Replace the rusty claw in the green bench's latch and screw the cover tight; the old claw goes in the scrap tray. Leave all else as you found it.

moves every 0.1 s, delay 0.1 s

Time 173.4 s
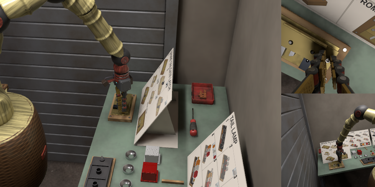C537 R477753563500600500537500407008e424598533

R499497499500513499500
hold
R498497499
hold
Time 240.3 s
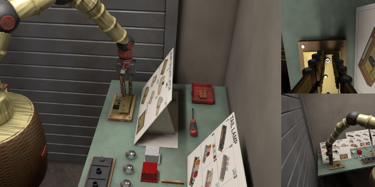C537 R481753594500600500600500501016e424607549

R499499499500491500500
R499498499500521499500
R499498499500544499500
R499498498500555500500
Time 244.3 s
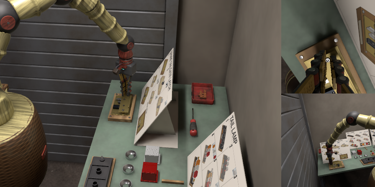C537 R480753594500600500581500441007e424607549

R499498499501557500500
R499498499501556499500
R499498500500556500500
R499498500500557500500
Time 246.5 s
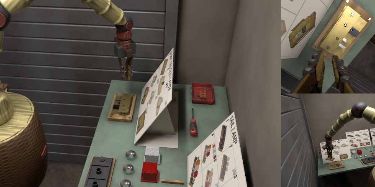C537 R480723594500600501415501447016e413588541

R502444497499497500500
R504445495499495500532
R510446491499491500500
R516450487498485499500
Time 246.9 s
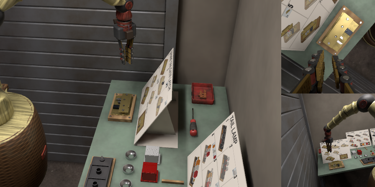C537 R481703593501600500417501444016e408581536

R527464479497475498500
R537480472496467496500
R542493468496462496500
R544497467497460495500
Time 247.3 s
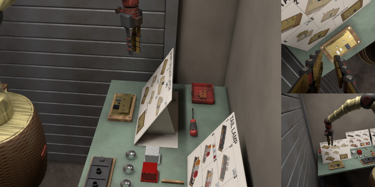C537 R495688583506600497446501416032e410578530

R543498467498459494500
R542498467499459493500
R542498467500460493500
R543499467500460493500
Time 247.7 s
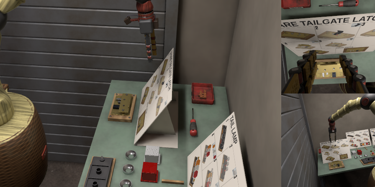C537 R511688572513599501496501400048e415579526

R544498467501460493500
R543499468502460494500
R543498468503460494500
R543499468504460495500
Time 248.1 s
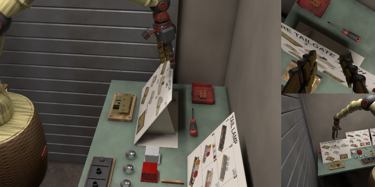C537 R533688557517597514558501419048e427585516

R542499467504460495500
R540502468505460496500
R534515473505466497500
R527530479504474497500
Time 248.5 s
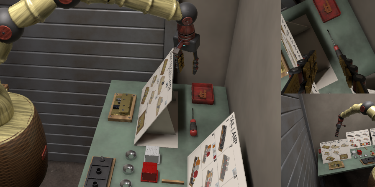C537 R549688545511596527591502458048e440596510

R516542487502482498500
R508545493501489498500
R503546496501494499500
R501545497
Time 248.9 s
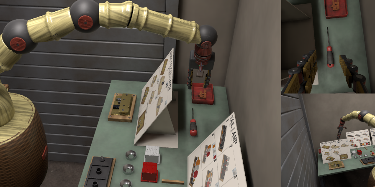C537 R558704539503594534599501487048e453613506

R499546498500499499500
R498546499
R498545499
R499545499
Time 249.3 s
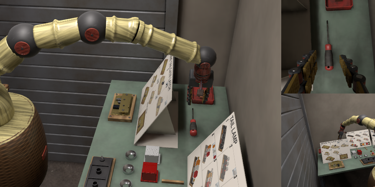C537 R559725539503594534599501490048e457624505

R499545499
R498544499
R498535499
R498524499
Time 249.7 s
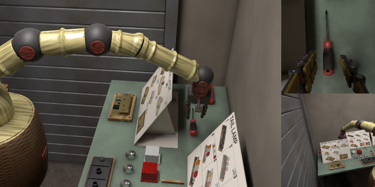C537 R559745539503594534599501490048e461635506

R498511499
hold
hold
hold
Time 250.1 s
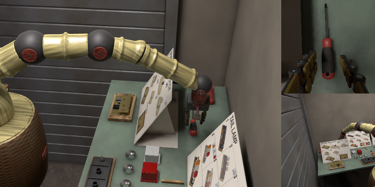C537 R559752539503594534599500489048e462639506

R498499500
R499501500
R499502500
R498503500
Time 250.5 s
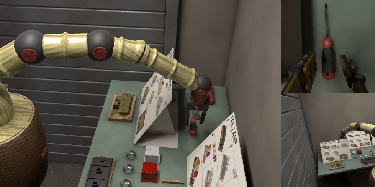C537 R559752539503594534599500489048e462640506

R498503500
R498504499
R498503499
R499503499
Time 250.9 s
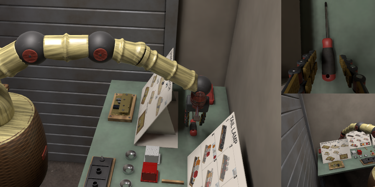C537 R559754539503594534599500489048e462641506

R499503499
R498503499
R498503499
R498503499
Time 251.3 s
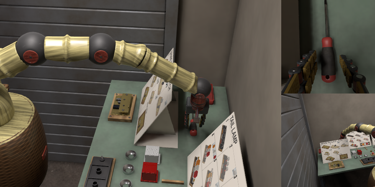C537 R559757539503594534599500489048e463643506

R499503499
R499503499
R498504499
R498503499
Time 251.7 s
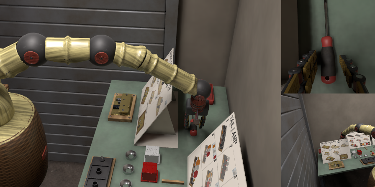C537 R559759539503594534599500489048e463645506

R499503499
R499503499
R498503499
R498501500
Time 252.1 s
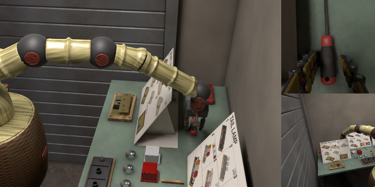C537 R559762539503594534599500489048e463646506

hold
R498498499501500500460
R499498499501500500460
R499498499500500500460
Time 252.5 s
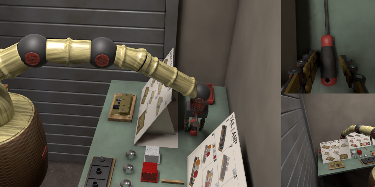C537 R559762539503594534599500489048e463647506

hold
R498498499500500499500
R499498499500500499460
R499499499500500499460
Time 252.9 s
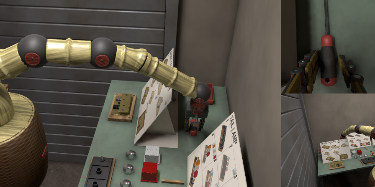C537 R559762539503594534599500490040e463647506

hold
hold
hold
hold
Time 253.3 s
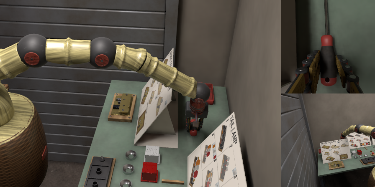C537 R559762539504594534599500490032e463647506

hold
R498487499
R498474499
R499457499
R498447499
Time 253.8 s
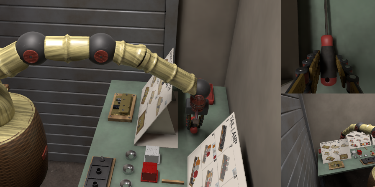C537 R559753539504594534599499489032e462639506

R499442499
R499442499
R499444500
R499444499
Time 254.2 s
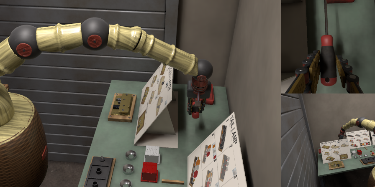C537 R559733539505594534599499489032e458628506

R498443499
R498442499
R498443499
R496444500500501501500
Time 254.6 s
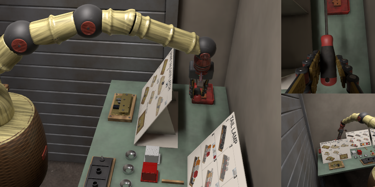C537 R558710539504594534599499489032e454617505

R490445502499504501500
R481448505497508502500
R468456509493513502500
R457467513491517503500
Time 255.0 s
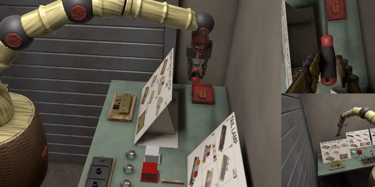C537 R551686541506596528598500478032e443599507

R451476517490521504500
R451480519489522506500
R452483522489523507500
R454483525489524508500
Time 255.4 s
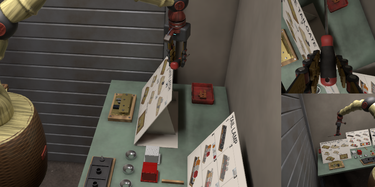C537 R531678549507599511586500448032e427584515

R455482529490525509500
R456481532491525510500
R458482534492526512500
R461483535492527513500
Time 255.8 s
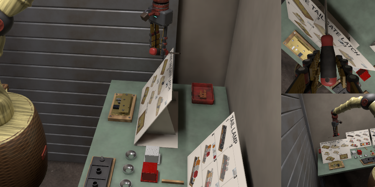C537 R515672560497600498565500424032e421581521

R466484536493527514500
R471484536495527514500
R475484535497527514500
R478485533498527515500
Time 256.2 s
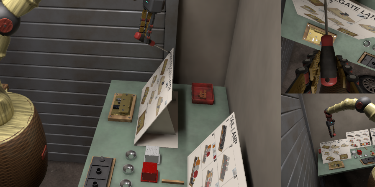C537 R500664577474596494525500403032e425587532

R481486530499528515500
R484487528500528515500
R487487525502527515500
R490488522504527515500
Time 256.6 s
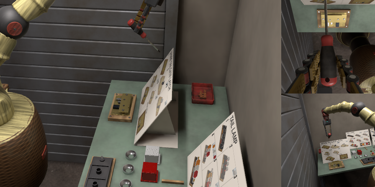C537 R494659588456590504490500400032e430592535

R492489517506528515500
R493489513507528514500
R493490509508527513500
R493490506509527512500
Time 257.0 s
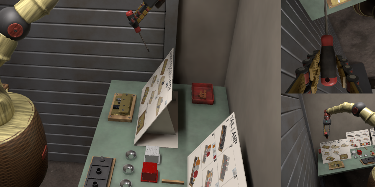C537 R491655596445576534448501414032e432591530

R493492502510528511500
R492493499510528510500
R490494495511527509500
R488495492512527508500
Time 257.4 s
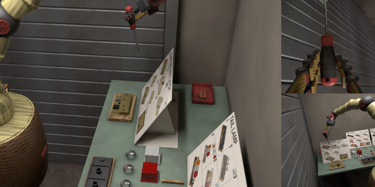C537 R488653597454561564419501441032e423581519

R485496489513528507500
R483501487513527506500
R484516488511522504500
R487533491508516503500
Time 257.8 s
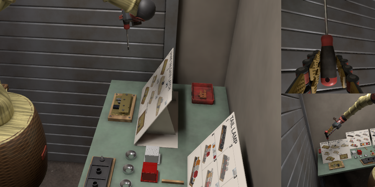C537 R481654592479544587403501476032e408571509

R493543495505510502500
R498544497
R499542498500501501500
R498541498
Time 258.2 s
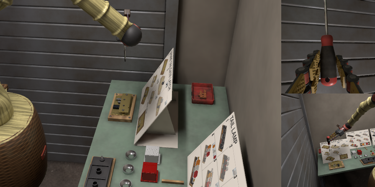C537 R480671591486539591401500484032e411575509

R497540498
R497540499
R498541499
R499541499
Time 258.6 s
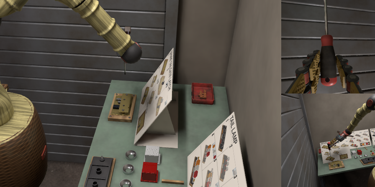C537 R480692591486539591401499484032e422585512

R499541499
R499540499
R498532499
R499522499
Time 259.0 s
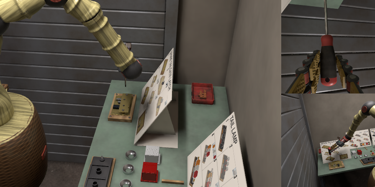C537 R480707591485539591401499484032e429593513

R498510498
hold
R499498499
hold
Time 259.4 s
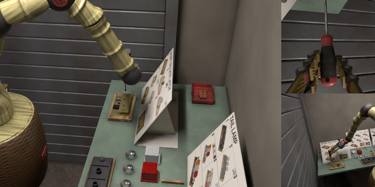C537 R480712591486540591401499485032e432597514

hold
hold
R499498499
R500500499
R501502499
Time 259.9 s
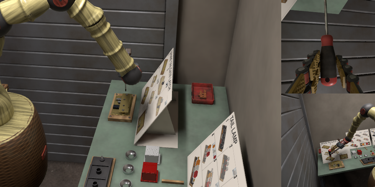C537 R480712591486540591401499485032e432598514

R501503499
R501503498
R500503498
R500503499
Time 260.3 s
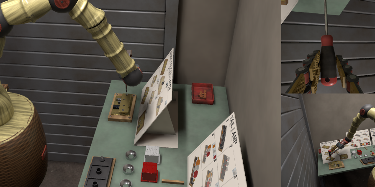C537 R481714591486540591401499485032e433599514

R499503499
R499502499
R499501499
R499500499
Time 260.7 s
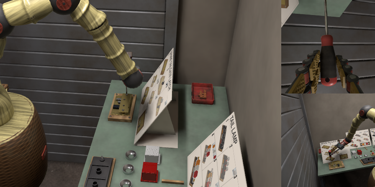C537 R481716591486540591401499485032e434601514

R499501499
R499501499
R499501499
R499500499
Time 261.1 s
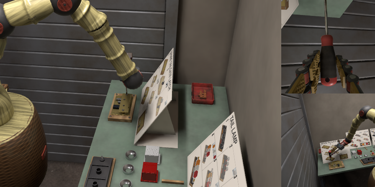C537 R481717591486540591401499485032e435601515

R499498499
hold
hold
hold
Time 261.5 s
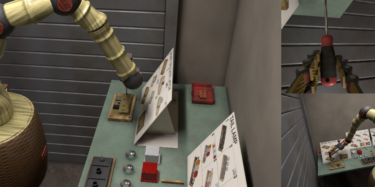C537 R481717591486540591401499485032e435602515

hold
hold
R499501499500500499500
R499504500
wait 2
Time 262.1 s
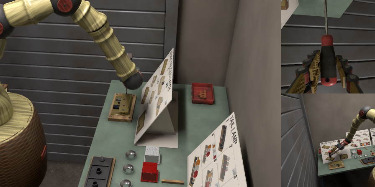C537 R481717591486539591401499485032e436602515

R499504500499503499500
R498504500499506499500
R497504499499508499500
R497504499499510499500
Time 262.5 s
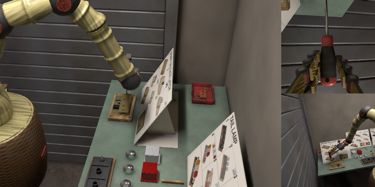C537 R481717591492539592400500492032e434601515

R496504500499513500500
R496503500499516500500
R496503500499517500500
R496503499499518501500
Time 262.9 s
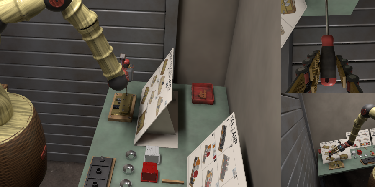C537 R481718591509538592400500510032e429598515

R496503499499518501500
R496503499499518501500
R496503500499518501500
R496503500499519501500
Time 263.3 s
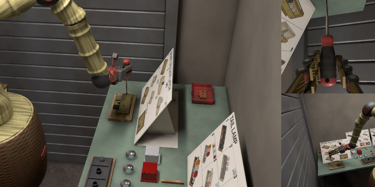C537 R480718592534539586407500537032e419594519

R496503500500519501500
R496503499500518501500
R496503498500512501500
R497502498499506501500
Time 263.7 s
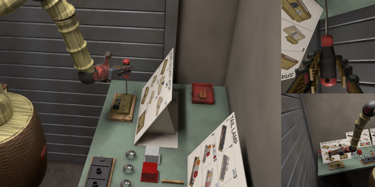C537 R479718592552538577417500556032e413592523

hold
hold
R498496498
R497489497499500500500
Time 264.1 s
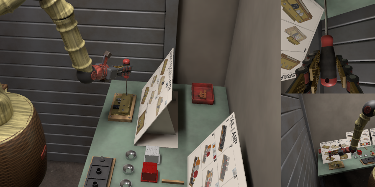C537 R479718592552539576418500557032e412592523

R497481489500493500500
R497475478501483499500
R496486467501475499500
R497495463502471499500
